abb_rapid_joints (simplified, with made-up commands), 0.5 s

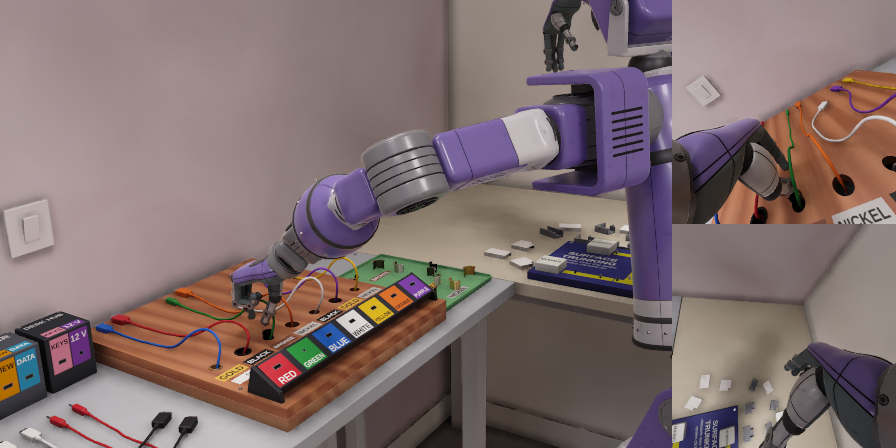R joints 134 27 -86 16 -99 107 -172, 562 -368 437, -44 18 -88, 83 -29 -47, 96, tips 15 -12 123, 21 106 124, 4 106 125, -13 107 122. L joints 103 94 -114 100 31 -27 77, 434 539 78, 19 1 -98, -88 -45 -18, 5, tips 15 -32 125, 16 -61 125, 7 -44 74, -10 -40 66. Torso joints 487. Base. Camera -763 1141 645, 80 -52 -29, -55 -83 -5
T_ROB_R: MoveAbsJ [133.9,26.5,-85.8,16.1,-99.2,107.4,-171.5], v10, fine, tool0;
T_ROB_R: g_MoveTo 96.0;
T_ROB_R: Set_thumb [15.0,-12.1,123.0];
T_ROB_R: Set_index [21.1,105.7,124.2];
T_ROB_R: Set_middle [4.0,106.3,125.3];
T_ROB_R: Set_ring [-12.5,106.7,121.6];
T_ROB_L: MoveAbsJ [102.5,93.7,-114.3,99.7,31.1,-26.8,77.3], v10, fine, tool0;
T_ROB_L: g_MoveTo 4.8;
T_ROB_L: Set_thumb [15.1,-32.4,124.7];
T_ROB_L: Set_index [16.0,-60.8,125.4];
T_ROB_L: Set_middle [6.5,-43.7,74.0];
T_ROB_L: Set_ring [-10.2,-39.9,66.1];
Set_torso [487.2];
Set_base [0.0,0.0,0.0];

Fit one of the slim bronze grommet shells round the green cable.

T_ROB_R: MoveAbsJ [132.8,26.6,-85.8,16.4,-99.0,107.0,-171.3], v10, fine, tool0;
T_ROB_R: Set_thumb [14.9,-12.0,123.1];
T_ROB_L: MoveAbsJ [101.7,93.1,-114.9,99.2,29.8,-26.4,79.0], v10, fine, tool0;
T_ROB_L: g_MoveTo 5.2;
T_ROB_L: Set_thumb [14.9,-32.5,124.8];
T_ROB_L: Set_index [16.0,-60.7,125.4];
T_ROB_L: Set_middle [6.5,-43.7,73.1];
T_ROB_L: Set_ring [-10.3,-40.4,65.3];
Set_torso [490.9];
Set_base [0.2,0.1,0.0];
